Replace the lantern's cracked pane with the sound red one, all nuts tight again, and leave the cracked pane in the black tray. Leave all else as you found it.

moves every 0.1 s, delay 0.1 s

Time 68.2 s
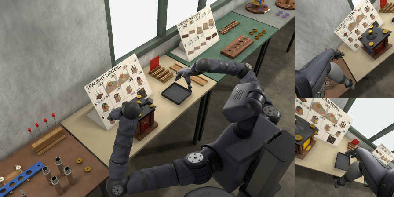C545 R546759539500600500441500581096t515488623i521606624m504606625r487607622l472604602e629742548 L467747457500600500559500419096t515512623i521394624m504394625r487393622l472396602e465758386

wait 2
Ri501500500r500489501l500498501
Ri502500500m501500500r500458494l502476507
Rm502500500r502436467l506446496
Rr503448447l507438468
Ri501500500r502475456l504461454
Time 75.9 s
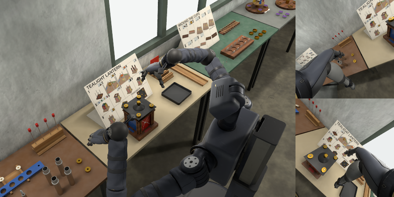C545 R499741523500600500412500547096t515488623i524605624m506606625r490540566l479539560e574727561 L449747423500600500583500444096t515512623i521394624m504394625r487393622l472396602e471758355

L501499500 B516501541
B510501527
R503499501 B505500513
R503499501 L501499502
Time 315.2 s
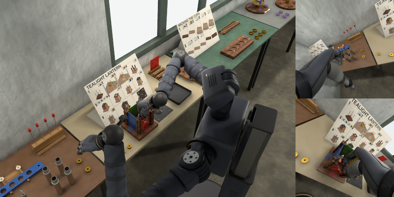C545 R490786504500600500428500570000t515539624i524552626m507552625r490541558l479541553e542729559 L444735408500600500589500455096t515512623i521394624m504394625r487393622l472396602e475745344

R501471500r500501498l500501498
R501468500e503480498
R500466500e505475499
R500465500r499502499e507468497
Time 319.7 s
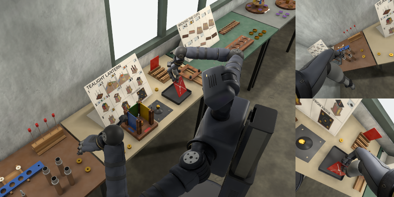C545 R542790582534590473435543562000t515539624i525551625m505552625r490543556l478542551e621734571 L445735408500600500589500455096t515512623i521394624m504394625r487393622l472396602e475745344

R505517497498500500500t502519492i496489495m501491495
R504512497
R503507498
R502503499
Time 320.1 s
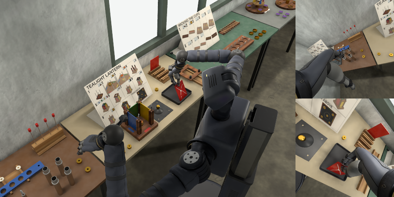C545 R543796581534590471435544561000t515539624i524550625m507552625r490543556l478542551e623735570 L445735408500600500589500455096t515512623i521394624m504394625r487393622l472396602e475745344

hold
hold
hold
R499501500t501510497i498495498m499495498
R498502501t500500501i500499500m500499500
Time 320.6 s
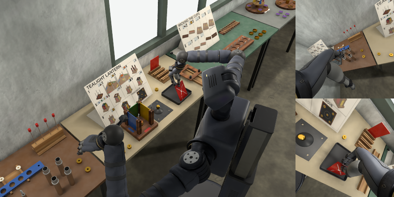C545 R544797581534590471435544561000t515539623i524550625m508552625r490543556l478542551e624735570 L445735408500600500589500455096t515512623i521394624m504394625r487393622l472396602e475745344

R497505503t500498500i500501500m500502500
R495507505t500498500i500502500m500503500
R494509505499499500500t500497499i500504500m500504499
R494511505t500492500i501513501m500510500r500499502l500499501
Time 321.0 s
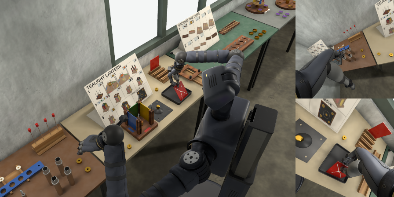C545 R542799582534589471435545561003t515536624i524553626m508554625r490543556l478542551e622735570 L445735408500600500589500455096t515512623i521394624m504394625r487393622l472396602e475745344

R495512505t500484500i500519500m500517500r501496504l501497503
R495512505500500501500t500483500i500519499m499518500r500499505l500499504
R495512504500499501500t500489500i499512499m499514500r500499503l500499503
R496511504m498509500r500501505l500500506
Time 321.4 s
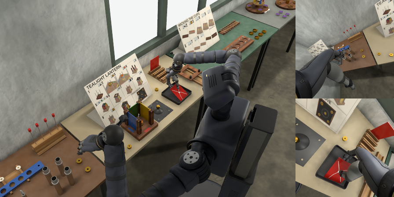C545 R540805584534589471434545560037t515520624i524572625m507573625r490541560l478540554e619736572 L445735408500600500589500455096t515512623i521394624m504394625r487393622l472396602e475745344

R497510503500499501500m499502500
R497509502501499502500m500499500
R498508502503500505500r500500502
R499507501506500508500m500498500
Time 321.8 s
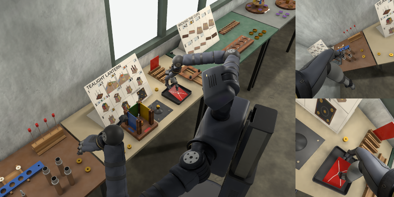C545 R538809586532590472432543559043t515518624i524575625m506577625r490541564l478540559e617736572 L445735408500600500589500455096t515512623i521394624m504394625r487393622l472396602e475745344

R500507500508500509500r500499501
R500506500508500509500r500499501
R499504501507500508500
R499503501506500507500
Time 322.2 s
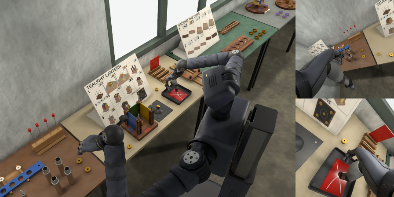C545 R538812586520596482427527563042t515518624i524575625m506575625r490540566l478540559e622736570 L445735408500600500589500455096t515512623i521394624m504394625r487393622l472396602e475745344

R498501501504500506500
R498499502503500504500
R498497502503500503500m500501500
R499496501503500503500
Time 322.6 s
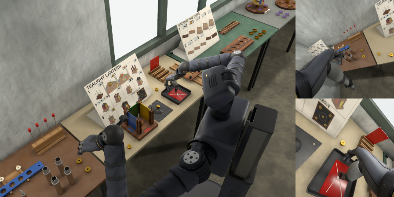C545 R536812587513598488426518564042t515518624i524575625m506575625r490540566l478540559e625736569 L445735408500600500589500455096t515512623i521394624m504394625r487393622l472396602e475745344

R499497500502500502500
R500499500
hold
hold
R500489500t500508500i500492500m500492500
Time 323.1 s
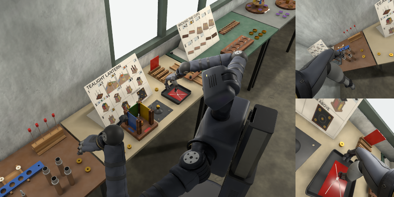C545 R536811588511599491425514565043t515518624i524575625m506576625r490540566l478540559e626736568 L445735408500600500589500455096t515512623i521394624m504394625r487393622l472396602e475745344

R499476503500501501500t501502500i500499500m500499500
R493467514501501502500t501509499i499496499m500496499r500500498l501500499
R486464527502501502500t500503500i500495500m500495500r499500500l501499500
R479467539502501502500i500496500m500496500r500500501
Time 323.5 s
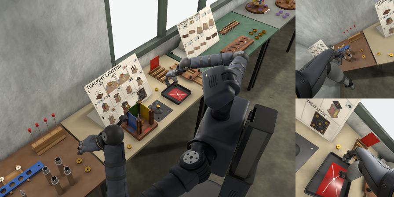C545 R535805589510599491426513566035t515522624i524572625m506572625r490540566l478540559e627736568 L445735408500600500589500455096t515512623i521394624m504394625r487393622l472396602e475745344

R474471547502501502500t500501501i500497501m500496501r500500501
R472475551502501502500t500503500i500497500m500497500e467493512 Le500500499
R472477552503501503500t500505499m500497499
R472479554504501503500t501514497i499492498m500493498r500500497l500501498
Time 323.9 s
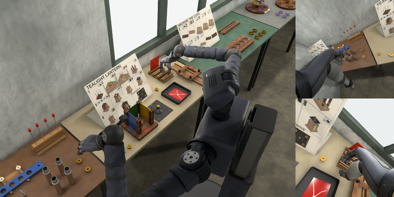C545 R524790609506600493426509567026t515526624i523567626m506567625r490540566l479539559e616734572 L445735408500600500589500455096t515512623i521394624m504394625r487393622l472396602e475745344

R472485553503501502500t500502500i500498500m500499500r499500500l500501500
R472489553503502502500t501507498i500496499m500496499r500500498l500501499
R474493550503502503500t499493502i501504501m500503501r500500502l500500501
R480499539503501503500
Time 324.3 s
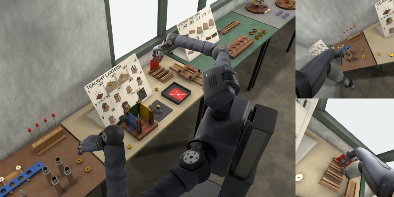C545 R512783632503600497427504568014t516534623i523562625m506563624r490540565l479540559e597732576 L445735408500600500589500455096t515512623i521394624m504394625r487393622l472396602e475745344

R486505527
R493505514
hold
hold
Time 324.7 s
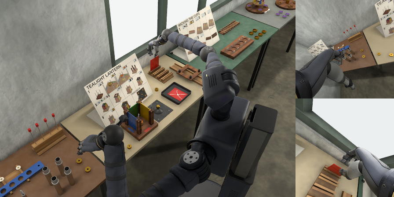C545 R506783644500600499428501569022t515529624i524565625m506565625r490540566l479539559e582733576 L445735408500600500589500455096t515512623i521394624m504394625r487393622l472396602e475745344

R501501500501501500500
hold
hold
R500500500
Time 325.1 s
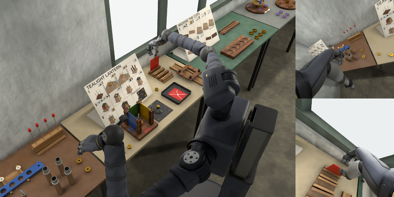C545 R506783645500600500428500570022t515528625i524565625m506565625r490540566l479539559e583733576 L445735408500600500589500455096t515512623i521394624m504394625r487393622l472396602e475745344

hold
R501505499t500506500i500495500m500496500
R501514497e503501500
R501520497t500506500i500494500m500496500 Le499500502
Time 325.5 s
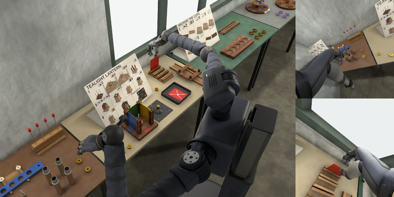C545 R506785645500600500428500570018t515531625i524563626m506563625r490540566l479539559e583734576 L445735408500600500589500455096t515512623i521394624m504394625r487393622l472396602e475745344

R500522499t500505500i500494500m500495500
R500518500t500505500i500494500
R499508500t500505500i500494500m500495500
Rt500505500i500494500m500495500
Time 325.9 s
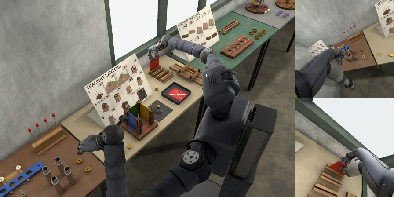C545 R506793644500600500428500570005t515537625i524556626m506558625r490540566l479539559e583736576 L444735408500600500589500455096t515512623i521394624m504394625r487393622l472396602e475746344

Rt500505500i500495500m500495500
Rt500500499i499499499m500495500
Rt501508497i498496498m500499499r500500499
Rt502516494i498493497m499496497r500500497l500500498
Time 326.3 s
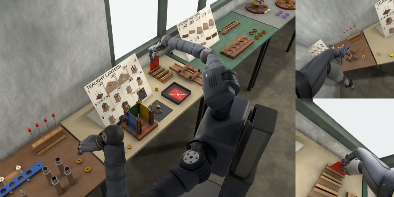C545 R506793644500600500428500570000t515538625i524553626m506553626r490540566l479539559e583737576 L445735408500600500589500455096t515512623i521394624m504394625r487393622l472396602e475746344

Rt503524491i498489496m499493495
Ri497488495m499491495r500500497l501500497
Rt502522491r500500497
Rr500500497l501501498
R501498500r500500497l501501498
